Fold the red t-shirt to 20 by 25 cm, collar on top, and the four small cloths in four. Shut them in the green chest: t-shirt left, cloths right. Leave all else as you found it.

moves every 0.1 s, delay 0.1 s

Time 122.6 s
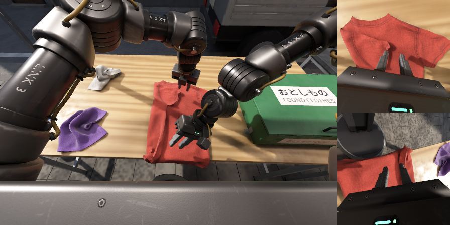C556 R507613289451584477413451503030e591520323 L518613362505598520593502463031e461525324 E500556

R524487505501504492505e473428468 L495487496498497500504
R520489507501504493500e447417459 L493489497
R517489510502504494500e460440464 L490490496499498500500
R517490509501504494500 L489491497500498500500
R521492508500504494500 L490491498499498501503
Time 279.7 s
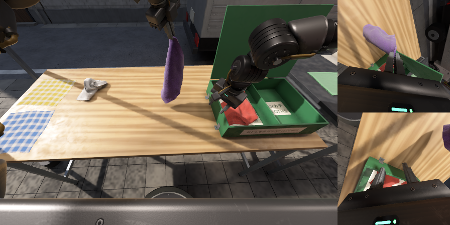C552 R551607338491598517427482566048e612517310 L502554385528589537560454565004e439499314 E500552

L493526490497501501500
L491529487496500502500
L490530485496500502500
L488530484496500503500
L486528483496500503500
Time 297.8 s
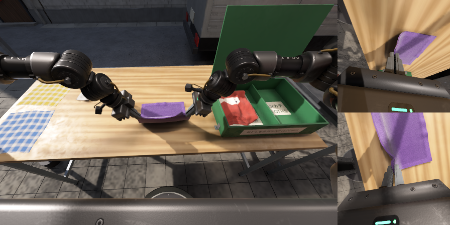C552 R521621339458590508496490599007e609546320 L465618334542590512495489599003e378540311 E500552

R499500510500502499500e496495502 L499500511499498501500
R499501514500502499500 L499501517500497501500e508494504
R498501517500503498500 L499502520500496502500e510494506
R498501519500504498500 L499502522500496502500
R499503520500504498500 L499503523499496502500
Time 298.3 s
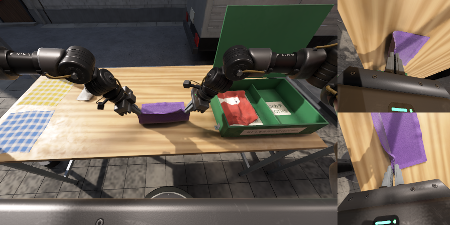C552 R520621346460591509499490599007e606544321 L465619342539591513491490599003e381538312 E500552

R499503520500504498500 L499504523500495502500
R499504520500506498500 L499505523500494503500
R498505519500508497500 L499507522500492503500
R498507519501509496500 L499508522500491504500
R498509520501509496500 L498510521500491504500
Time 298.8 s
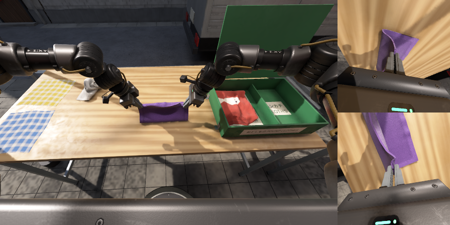C552 R519623356464593513509490599007e600545324 L464621353534593516481490598003e386539316 E500552

R499511520501509496500 L498512521500491504500
R499512519501509497500 L498514521499490504500
R499513518501510497500 L498515520499490504500
R499513517500511496500 L499515518499490504500
R498514516500511496500 L499515517499489504500
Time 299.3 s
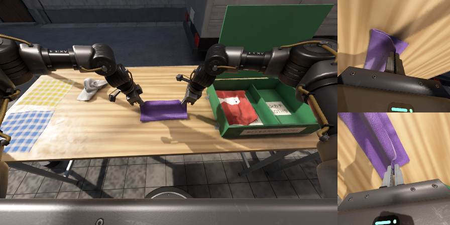C552 R519629365473594519524488596007e592547327 L463628364525595519466490594003e395542321 E500552

R499514515500511496500 L498516516499488504500
R499515514499511497500 L499516515498489503500e520506508
R499513513499510497500 L499515513498490503500
R499512510500509497500 L499513510499491503500
R500509507500507498500 L499511507499493502500
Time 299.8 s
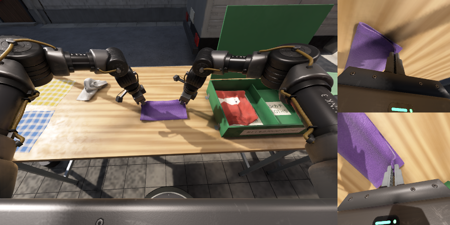C552 R518636373482596521541487590007e582551329 L463636371515597520450490586003e404546325 E500552

R500505504500504499500 L499506504499496501500
R500502502500502499500 L500502501500498501500
L500500500
hold
hold
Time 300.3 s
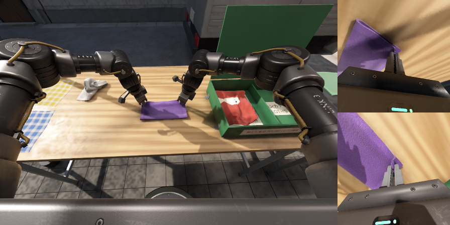C552 R518639374485596522546486588007e578553330 L462639373512597520446490583003e408548326 E500552

R503500504500500500515 L497500504500500500517
R506500510 L494501508
R510500516 L490500512
R511497519500501500514 L488497514500500500513
R510490513499506500500 L488490511500502500500
R508482504499512499506e498486500 L489482507501504501504
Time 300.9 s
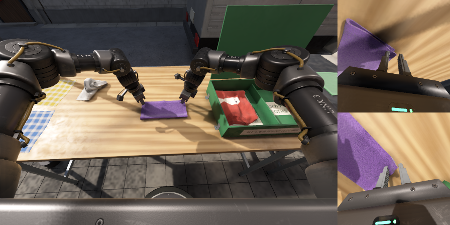C552 R521638380485596522546487588028e578553330 L459638377513597520446490584024e407548326 E500552

R505476497499516499500 L490474504502505502500
R503475494499517499503 L490471502502505502504
R502483494498517500500 L489474500502505503500
R501492494497516501503 L487479500501506504500
R500499493496516502500 L485484500501506505500
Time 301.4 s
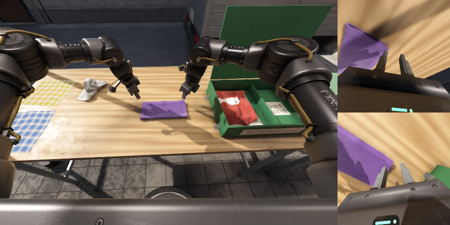C552 R524629380492597523567488574037e577547330 L453627380511597522453486587032e404540325 E500552

R500500493496516503500 L483485499501506506505
R500501492496516503500e500498500 L482485498501507506500e496483495
R500501491496516503505e498494500 L481485498500507506500
R498501490496516503500e500491499 L478486498500506506500
R497502490496516504500e501492499 L477488497501506506505
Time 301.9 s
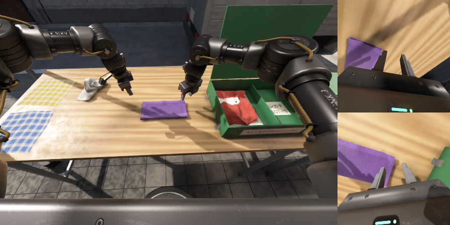C552 R524629376494598518585496552045e576546330 L445619379504597522465481592037e401532322 E500552

R498504489496516503500 L475490496501507507500
R497503489496516503505 L474490496501507507503
R497505488496516503500 L472492495501506506500
R496506487496516503500 L472493495501506506500
R495506487496514503500 L473495495501506506500
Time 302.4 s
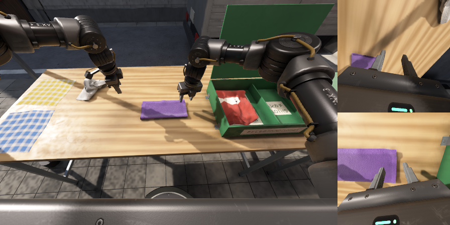C552 R522629370492599514596504526050e577545330 L432613377496597524478476595045e395527318 E500552

R495506489497512503500 L476497495500505505503
R497506491498510502500 L481499495500504504500
R497504494498507501503 L487499497e493495495
R499502497 L493499498
L497499500500501501500
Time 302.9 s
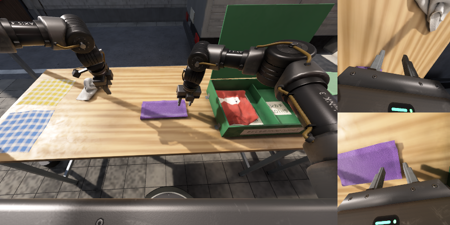C552 R520633365491599510599508506050e578549330 L421612375491596525488474596048e389525314 E500552

R500501499
L501500500500500500500
hold
hold
hold
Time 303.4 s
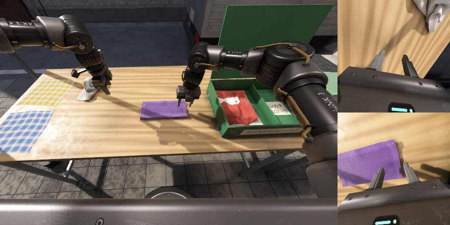C552 R520633365491599510600509505053e577550330 L420612374491596525489474596048e389524314 E500552

R501505501 L500500500
R503512502
R504516502
R504514502
R502508501
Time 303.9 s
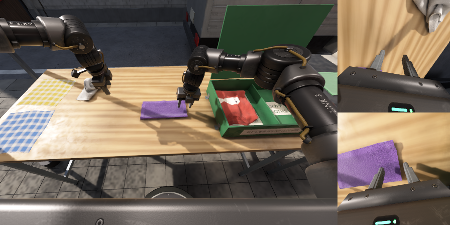C552 R521637365491599510599509505053e578552330 L420612375491596525489474596048e389524314 E500552

hold
R500500500
hold
R500500500500501501500
hold
R500500500500500500500
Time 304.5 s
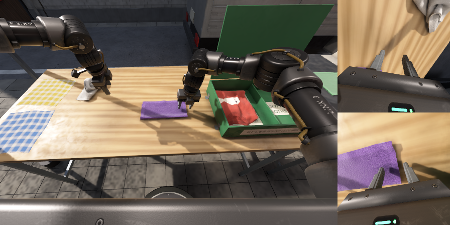C552 R522639366491599510599509505053e578554330 L420612375491596525489474596048e389524314 E500552

R500501500
R500503500
R500505500
R500507500
R500507500
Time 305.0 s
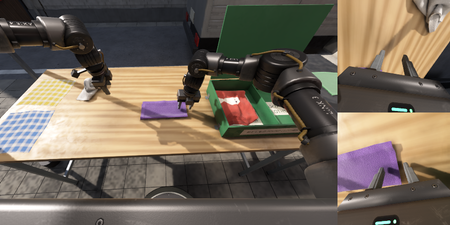C552 R522640366491599510599509505053e578555330 L420612375491596525489474596048e389524314 E500552

R500506500
R499505500
R499504500
R500503500
R500502500
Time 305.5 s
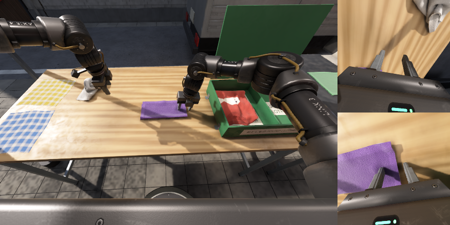C552 R521643366491599510599509505052e577557330 L420612375491596525489474596048e389524314 E500552

R500502500
hold
R498502500500500500486
R496502500
R494502500500500500473
R492502500
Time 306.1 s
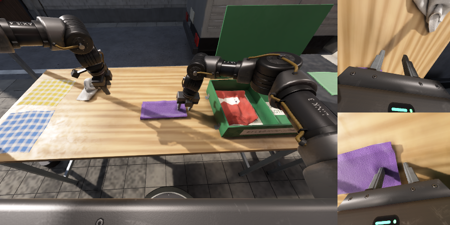C552 R520643366490599510599509505046e577557330 L420612375491596525489474596048e389524314 E500552

R494502499500500500474
R495502499
R496503499500500499493
R495503499500500499493
R495503500
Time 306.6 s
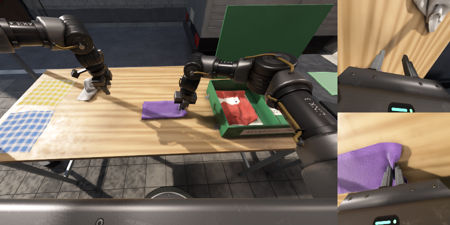C552 R517643366490599510599509505008e574557330 L420612375491596525489474596048e389524314 E500552

R496502500
hold
hold
hold
R500496500
R499492500501499500500
